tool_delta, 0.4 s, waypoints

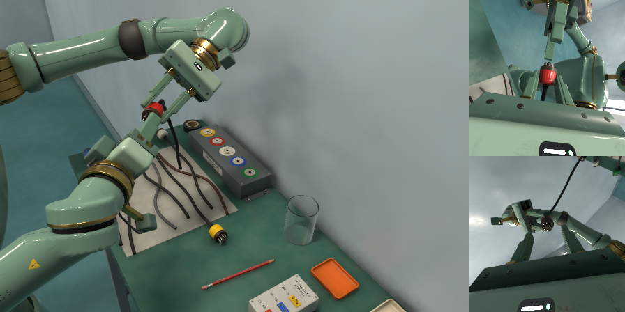R -142 335 525, 13 -1 99, -69 71 10, 56. L -130 333 597, -60 50 -63, -70 -71 10, 30. Camera 1525, 2 58 81, 100 -3 0

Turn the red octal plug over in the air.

R500500500 L500500500500500500470
